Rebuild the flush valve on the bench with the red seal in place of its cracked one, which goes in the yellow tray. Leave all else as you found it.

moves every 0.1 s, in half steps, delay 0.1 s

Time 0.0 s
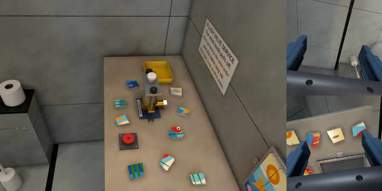C543 R526642220500600500401500488094e504606147 L437634261500600500401500488094e414594187

hold
R500494500 L500494500
R500480500e500482500 L500480500e500482500
R500464500e500464500 L500464500e500464500
R500458500e500456500 L500458500e500456500
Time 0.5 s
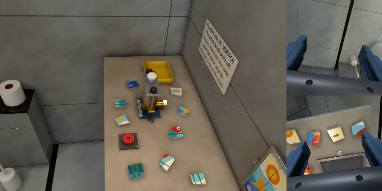C543 R526638220500600500401500488094e504605147 L437631261500600500401500488094e414592187

R499462498e499458498 L499462498e499460498
R499474498e499470498 L499474498e499472498
hold
hold
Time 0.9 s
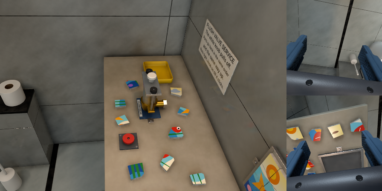C543 R526631220500600500401500488094e504596147 L437624261500600500401500488094e413584187

hold
hold
hold
hold
B502502498
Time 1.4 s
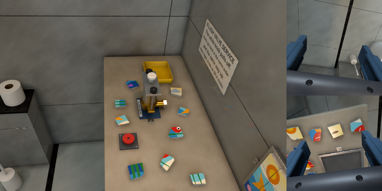C543 R526632220500600500401500488094e504596147 L437624261500600500401500488094e413584187

R500500500 B504504496
B506506493
B508508491
L499500503 B510510488
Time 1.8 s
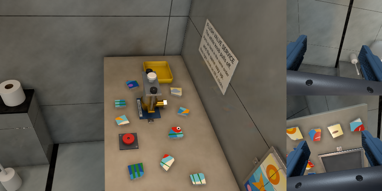C543 R526632220500600500401500489094e502596148 L437624262500600500401500489094e413584189

B512512486
B514514484
B516516481
B518518479
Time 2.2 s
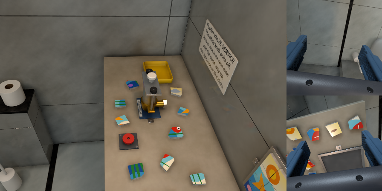C543 R523632222500600500400500494094e496596151 L437624269500600500400500494094e408584198

B520520477
B522522475
B524523472
B526524471
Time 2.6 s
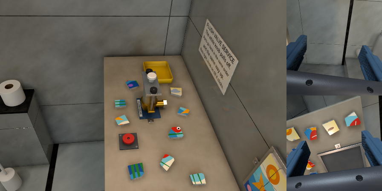C543 R520632225500600500400500501094e489596155 L437624277500600500400500501094e405584206

L500500500 B527526469
B529528467
B530530465
B532531464
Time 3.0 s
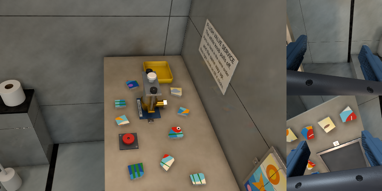C543 R516632230500600500401500512094e476596165 L439624290500600500401500512094e398584226

B533532462
B535533460
B536534459
B537535459
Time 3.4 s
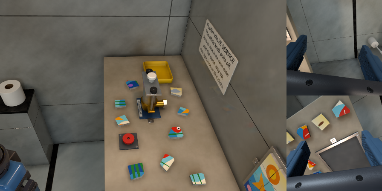C543 R511632235500600500403500524094e464596176 L443624304500600500403500524094e394584246

B538535457
B538536456
B539537455
B540538455
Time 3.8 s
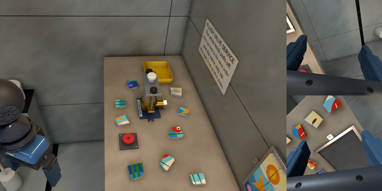C543 R508632241500600500406500535094e455596186 L448624318500600500406500535094e393584263

B541539454
B541539454
B541539453
B542539453
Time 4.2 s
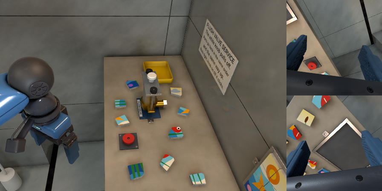C543 R505632249500600500412500548094e444596202 L456624334500600500412500548094e394584287

B542539453
B542539453
B541539453
B541539453
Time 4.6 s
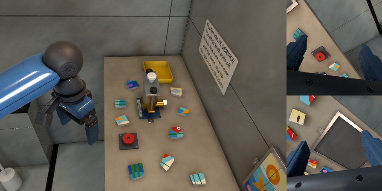C543 R503632259500600500421500562094e435596225 L469624350500600500421500562094e400584317

B540539454
B540538455
B540537455
B539536456
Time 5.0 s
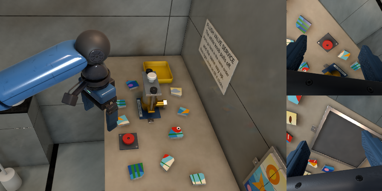C543 R502631267500600500431500572094e430596243 L481624363500600500431500572094e409584340

B538536457
B537535458
B536535459
B534533460
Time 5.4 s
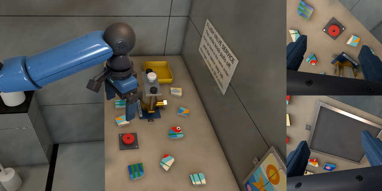C543 R503632274500600500440500580094e428596256 L493624371500600500440500580094e417584354

B533532462
B532531464
B531530465
B529528466
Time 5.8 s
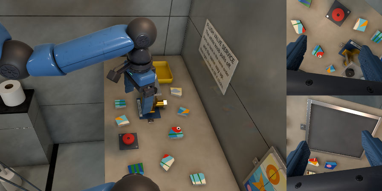C543 R503632281500600500450500586094e427596272 L506624379500600500450500586094e428584371

B527526468
B526525471
B524524473
B522522474
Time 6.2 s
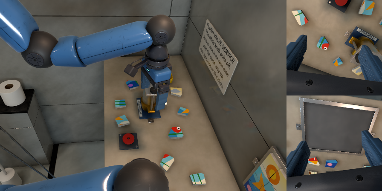C543 R505632287500600500459500591094e429596288 L518624384500600500459500591094e442584386

B520520476
B519518479
B516516481
B514514483
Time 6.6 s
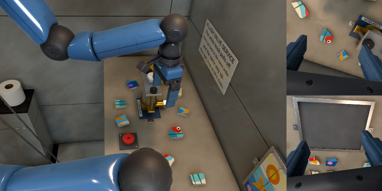C543 R507632291500600500465500594094e430596295 L526624387500600500465500594094e448584392

B512512486
B511510488
B508508491
B506507493
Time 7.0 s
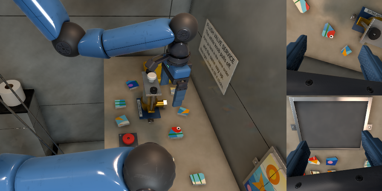C543 R508632293500600500470500595094e432596302 L532624388500600500470500595094e455584398

B504504495
B502502497
hold
hold
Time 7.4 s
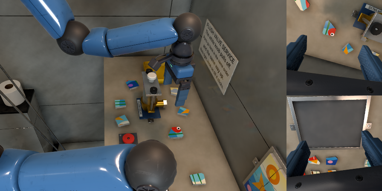C543 R508632294500600500471500596094e432596303 L533624389500600500471500596094e456584399

hold
hold
hold
L492498512500502496500
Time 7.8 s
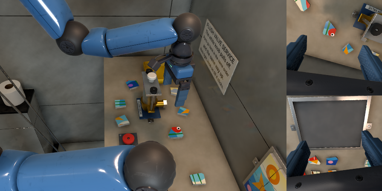C543 R508632294500600500471500596094e432596303 L533624388500600500471500596094e456584399

L480494524500502489500
L461488541498504486500
L446482558499508483500
L436478569503512486500
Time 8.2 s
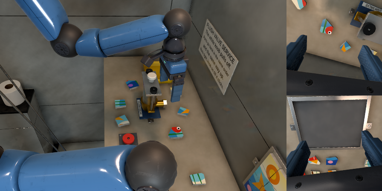C543 R508632294500600500471500596094e432596303 L527622395509600499474503597094e444590403

L433480572504512490500
L433488572505510496500
L434500569504510505500
L444526557502510510500
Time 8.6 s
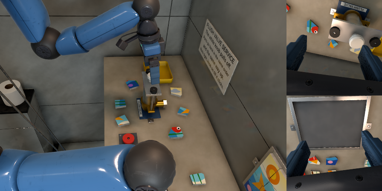C543 R508632294500600500471500596094e432596303 L512619411515599501483502598094e430594407

L456550540501508513500
L474550522501504513500
L489536509500500511500
L496520502
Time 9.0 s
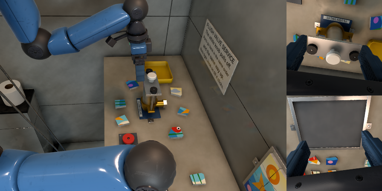C543 R508632294500600500471500596094e432596303 L504627418508600500487501599094e425595408

L500506500
hold
hold
hold
L512500503
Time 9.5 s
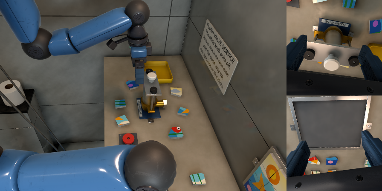C543 R508632294500600500471500596094e432596303 L504629419505600500487500599094e426595408

L528502505501500502460
L548506510501500506460
L560510514499500507460
L550518511498500505500
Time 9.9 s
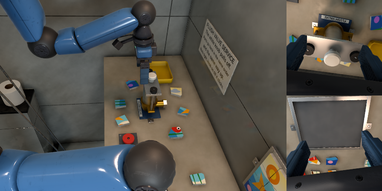C543 R508632294500600500471500596094e432596303 L510630420503600501487500599094e432594409

L529526507500500504463
L512522503
L500514500500500500467
L497506499
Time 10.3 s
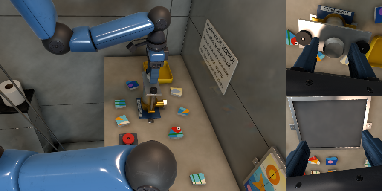C543 R508632294500600500471500596094e432596303 L518635422499600500487500599048e440591410

L498504501
hold
hold
L498498501
L498492501
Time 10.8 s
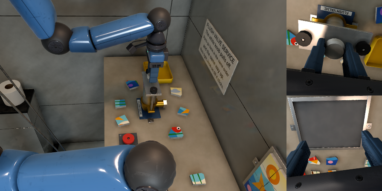C543 R508632294500600500471500596094e432596303 L518636421499600500487500599034e440591410

L498482501
L498474501
L498468501
L497472499
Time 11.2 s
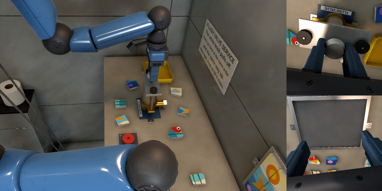C543 R509632294500600500471500596094e432596303 L518633422499600500487500599034e440591410

L497488499
hold
hold
hold
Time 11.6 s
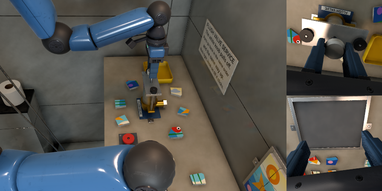C543 R508632294500600500471500596094e432596303 L517631421499600500487500599034e441591410

hold
L503492486499508498500
L508486468499516498500
L514488446500526500500
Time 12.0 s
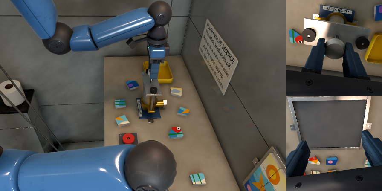C543 R508632294500600500471500596094e432596303 L518630419500600500491500600034e441591410

L519492431500534500500
L522496423500538500500
L522496423500538500500
L521500426500538500500
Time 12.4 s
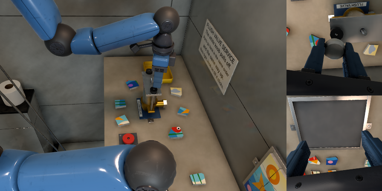C543 R508632294500600500471500596094e432596303 L523628402500600500521500598034e446589404

L520502429499538498500
L518508434497536499500
L515514439498536501500
L514522446500538500500
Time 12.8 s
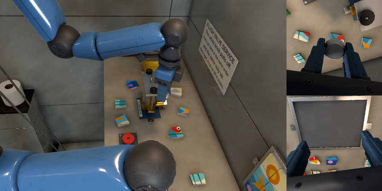C543 R508632294500600500471500596094e432596303 L527630387500600500548500588034e450587399

L514530451500538500500
L513538458500536500500
L509544466499536498500
L505552472499538498500
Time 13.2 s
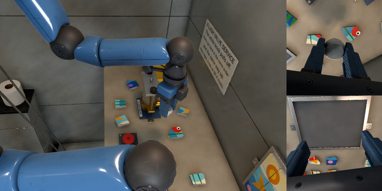C543 R508632294500600500471500596094e432596303 L530639378500600500571500571034e452586396

L506560478500538500500
L505568485500538500500
L502574490499536498500
L502578490499536498500
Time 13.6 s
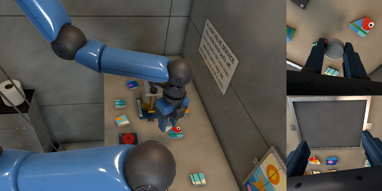C543 R508632294500600500471500596094e432596303 L531652374499600500587500550034e454585394

L502578490500536500500
L501574493500530500500
L502568495499524498500
L500546496
